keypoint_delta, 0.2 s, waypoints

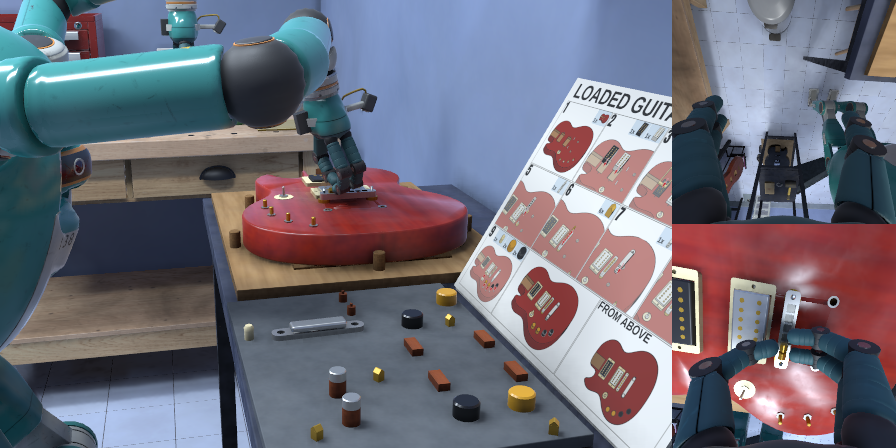R 7 287 1133, 21 97 8, 43 -1 -90, 9, tips 0 -14 129, 12 11 130, -12 12 131. L -296 183 1548, 0 100 0, 22 0 -98, 126, tips 0 75 145, 12 -74 147, -12 -74 147. Base. Camera 1209, 0 29 96, 100 0 0

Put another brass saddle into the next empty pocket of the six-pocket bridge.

R500500500498501504502500496t500498500i500502500m500502500 L500500500 B500500500
